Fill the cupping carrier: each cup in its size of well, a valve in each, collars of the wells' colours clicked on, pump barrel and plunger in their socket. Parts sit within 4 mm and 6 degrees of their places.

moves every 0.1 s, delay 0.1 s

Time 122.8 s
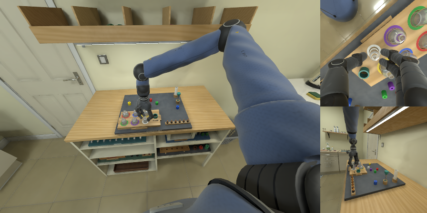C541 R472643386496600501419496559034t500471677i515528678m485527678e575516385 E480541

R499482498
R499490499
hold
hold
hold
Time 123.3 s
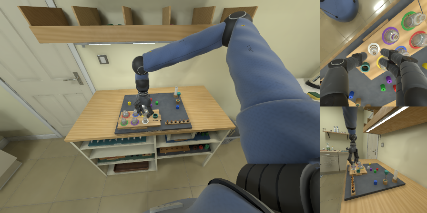C541 R472639386496600500419496559034t500471677i515528678m485528678e576513385 E480541

hold
hold
hold
R500499498
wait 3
R506494499t500505500i500494500m500495500
R512490499
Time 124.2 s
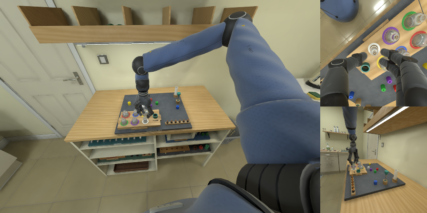C541 R474638385496600501419496558030t500473677i515525678m485525678e577513384 E480541

R517493499500498500500t500505500i500494500
R519498498500495500500t500505500i500495500m500495500
R516500499500489500500t500502499i500498499m500499500e517500496
R513501500499484500500t500506498i500495498m500496499e514500497
R512501499499483501500t500502500i500498500m500499500e515501496
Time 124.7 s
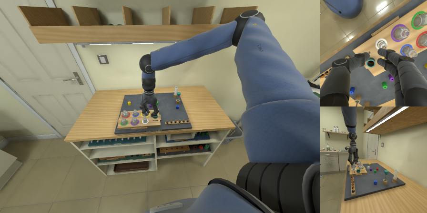C541 R483638386495600499409496542017t500480675i515518677m485520678e586513382 E480541

R514502499500483501500t500505499i500496499m500496499
R517502499500482501500t500507497i500494498m500494498
R519502498499482501500t500498501i500502501m500500501
R521503499499483501500
R521504499499483501500
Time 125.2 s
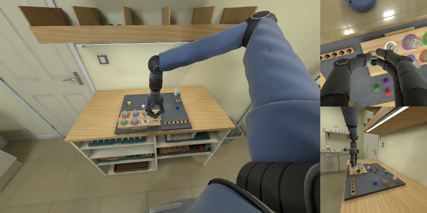C541 R493640386493600496401494510015t500481676i515518678m485519678e597514379 E480541

R520504499499482500500m500501500e519501494
R518503499500483500500e516499494
R516502499500483501500
R515502499499483501500
R513503499499483500500
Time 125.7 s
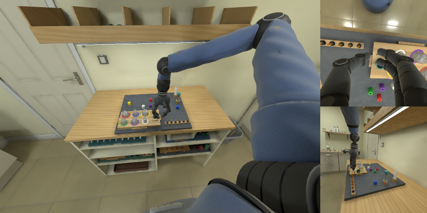C541 R503642386494599492403492476017t500480677i515519678m485519678e606515376 E480541

R512503499500483500500
R514503499500488500500
R517504499500494500500e516503494
R517506498500497500500e516504494
R514507498e512506496
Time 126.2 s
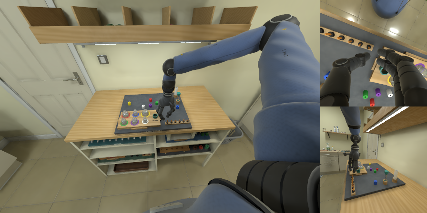C541 R511645386494599491408491461017t500480677i515519678m485519678e612516373 E480541

R508504499
hold
hold
hold
R499509499t500504500i500495500m500496500
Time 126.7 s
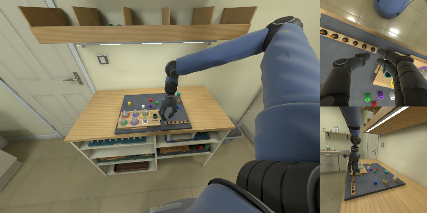C541 R513647386495599491408492461017t500480677i515519678m485519678e614517373 E480541

R499519499500501501500t500505500i500494500m500495500e504521504
R499518499t500505500i500494500e505526504
R500511499t500505500i500494500m500495500e506520502
Rt500505500i500494500m500495500e503511501
R499500498t500505500i500494500m500495500
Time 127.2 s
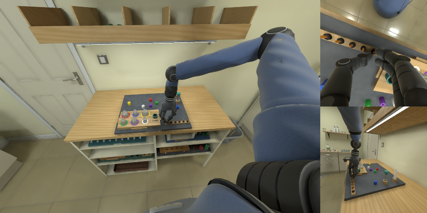C541 R513654386494599491408491462000t500488677i515510679m485511678e615526374 E480541

R499498499t500505500m500495500
R499497499t500501499i500498498m500499499
R499489499t500503498i500495497m500499499
R497481500t500506496i500493496m500497498
R485475502t500507497
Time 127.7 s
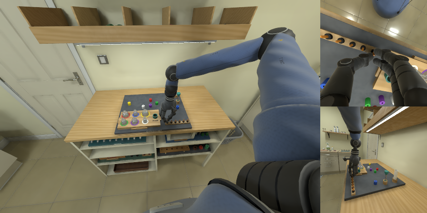C541 R512650386494599491408491462000t500490676i515509678m485508677e615524374 E480541

R470474505m500497499
R458479508i500493498e463486513
R453485509e457488515
R452488510e456494515
R453490510e457496513
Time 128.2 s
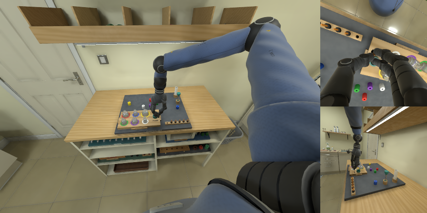C541 R491640391494599491408491462000t500491676i515509678m485506676e595517381 E480541

R453492509e456498512
R451492509e456499511
R451492509e455499509
R451493509e455499507
R451492510
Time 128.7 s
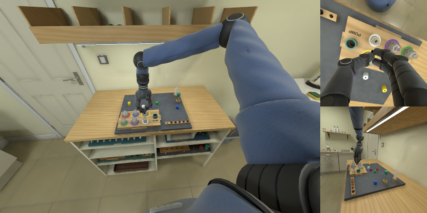C541 R464636397494599491408491462000t500491676i515508678m485506676e570514386 E480541

R452492510
R452493509
R452494509e453501501
R454494509
R459495508
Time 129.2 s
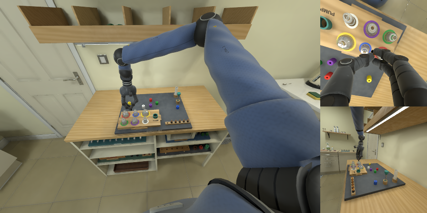C541 R436633403494599490408491462000t500491676i515508678m485506676e544514386 E480541

R471499505
R482502503
R492502501i500492496
hold
hold
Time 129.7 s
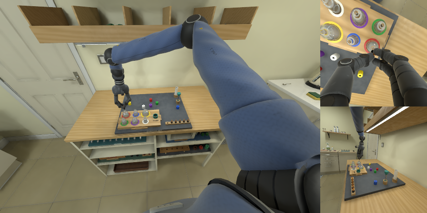C541 R429634405494599491408491462000t500491676i515508678m485506676e536516386 E480541

R500499498
R499501497499500500500
R499503497497500500500
R499504497497500501500
R499503498498500501500
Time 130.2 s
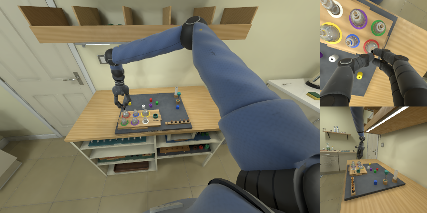C541 R429636404493599488408489462000t500491676i515508678m485506676e536518386 E480541

R500503498
R499504498
R499504498
R499504499
R500504499
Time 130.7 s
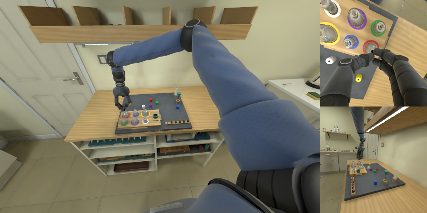C541 R429638404493599487408488462000t500491676i515508678m485506676e536520387 E480541

R500504498
hold
hold
hold
hold
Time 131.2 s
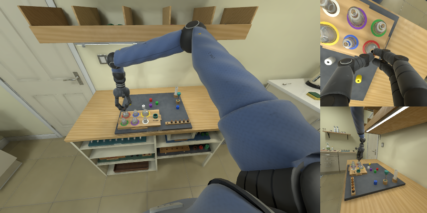C541 R429640404493599487408488462000t500491676i515508678m485506676e536521387 E480541

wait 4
Rt500503499i500496499
R499499499500499500500t500501500i500499500
Rt500499500i500501500m500501500
Rt500497500i500502500m500503500
R500498498500499500500t500496499i500503499m500505500
R500495498t500493500i500507500m500508501
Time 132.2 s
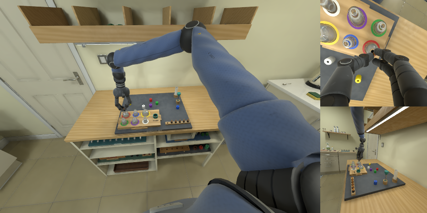C541 R429639404493599487409488461000t500488676i515511678m485508676e536520387 E480541

R501486499t500491501i500509500m500509502
R505479498t500494501m500507501
R519476495m500505501
R535477492t500499500i500501500
R546486490500500499500e543490499
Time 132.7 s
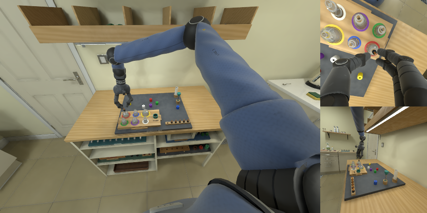C541 R436631403493599487409488460016t500480676i515519678m485518678e546515386 E480541

R550498489501500499500m500501500e545495499
R550505489e546502499
R550508489e547506498
R550509489500500499500e546506496
R551509489e546505494
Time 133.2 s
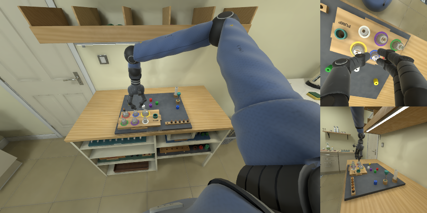C541 R463632398493599488409489460017t500480676i515519678m485519678e573514385 E480541

R551509488
R551509488500500499500
R551510489
R550510490501500499500e545507487
R550510489e545507485
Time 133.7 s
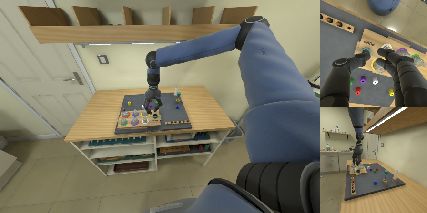C541 R491638392494599489409490460017t500480676i515519678m485519678e600518379 E480541

R549509489501501499500e546509483
R548510489e544511482
R544510490
R532509493
R519508495
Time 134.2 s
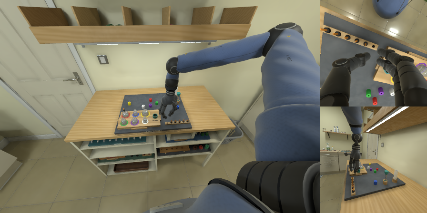C541 R517644388494599491408491461017t500480676i515519678m485519678e622523370 E480541

R508504497
hold
hold
hold
R500509498t500503500i500496500m500496500
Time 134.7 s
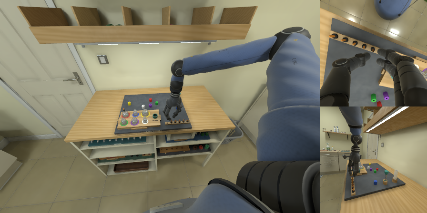C541 R521646387494599491408491461017t500480676i515519678m485519678e624524369 E480541

R499519498t500504500i500495500m500495500
R499518499t500504500i500495500e497509504
R499512499t500504500i500495500m500495500e499505502
Rt500504500i500495500m500495500
R500500498t500504500i500495500m500495500
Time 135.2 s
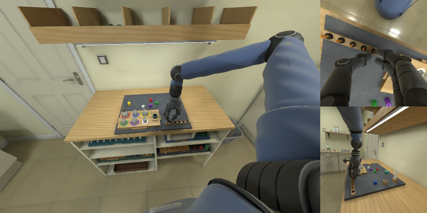C541 R521654387495599490408491461004t500486676i515512678m485512678e622528371 E480541

Rt500504500i500495500m500495500
R499497499t500504500i500496500m500496500
R499488499t500501500i500499499m500499500
R497478499t500503498i500497498m500499499
R488468498t500505497i500494497m500497498
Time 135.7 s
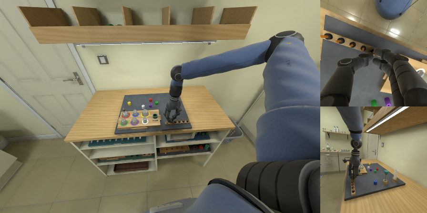C541 R521651387494599491408491461000t500489677i515510678m485508678e623526370 E480541

R476462497t500506497m500496498e486479503
R463467498i500493498
R453477498
R448486498e456489518
R447492498t500505498i500494497m500498499e452493518
